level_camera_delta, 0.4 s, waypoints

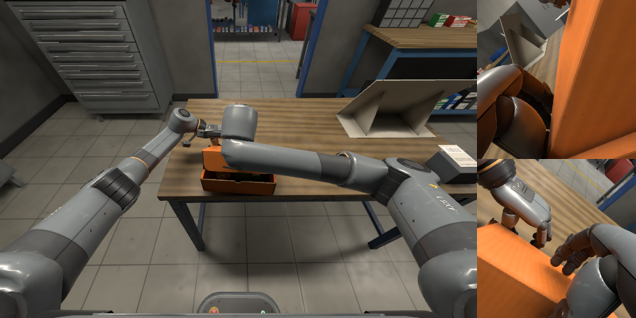R -3 432 414, 0 100 -1, 12 1 99, 68, tips 15 2 123, 27 86 125, 6 86 125, -16 86 121. L -43 544 538, 34 94 3, -93 34 -11, 20, tips 16 -29 123, 25 -65 125, 6 -65 124, -14 -66 121. Base. Head 0 49. Camera 1390, 0 75 66, 100 0 0

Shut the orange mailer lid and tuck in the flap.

R500531500526501497480t503513501i500500500m500500500r500500500 L501500500500499500499t502500500i500500500m500501500r500500500 B500500500
